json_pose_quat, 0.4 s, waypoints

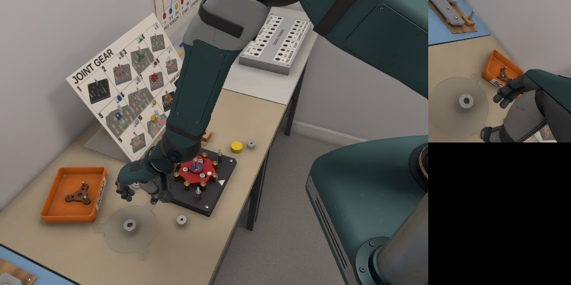R 287 504 88, 3 -2 -100, 39 92 -1, 44, tips 15 17 124, 23 76 125, 6 77 125. Base. Camera -177 401 733, 69 -11 -72, -15 -99 1
{"arm": {"position": [0.287, 0.504, 0.088], "rotation": [0.015, 0.201, 0.980, -0.006], "gripper": 0.044, "thumb": [0.015, 0.017, 0.124], "index": [0.023, 0.076, 0.125], "middle": [0.006, 0.077, 0.125]}, "base": [0.000, 0.000, 0.000]}

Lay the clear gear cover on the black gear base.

{"arm": {"position": [0.257, 0.543, 0.047], "rotation": [0.017, 0.162, 0.987, -0.003]}, "base": [0.000, 0.000, 0.001]}
